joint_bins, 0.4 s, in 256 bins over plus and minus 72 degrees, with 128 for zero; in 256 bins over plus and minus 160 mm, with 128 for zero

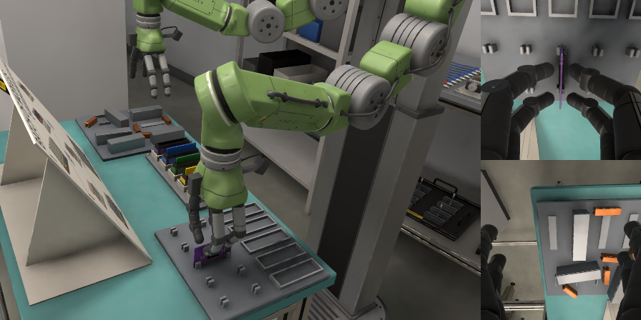R joints 20 -22 77 56 122 145 12, 451 -333 98, 0 0 -100, 0 100 0, 126, tips 18 -74 147, 18 74 147, -18 74 147, -18 -74 147. L joints 6 18 33 57 128 137 31, 586 252 61, 0 0 -100, 2 100 0, 13, tips 19 14 147, 18 -15 147, -18 -15 147, -18 15 146. Torso joints 788. Base. Camera 890 718 542, -51 -70 -51, -84 54 10

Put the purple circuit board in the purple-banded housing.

128 128 128 128 128 128 128 255 128 128 128 128 128 128 128 128 128 128 128 128 128 128 127 128 129 127 129 22 128 126 128 128 130 127 128 130 127 128 126 128 128 128 128 128
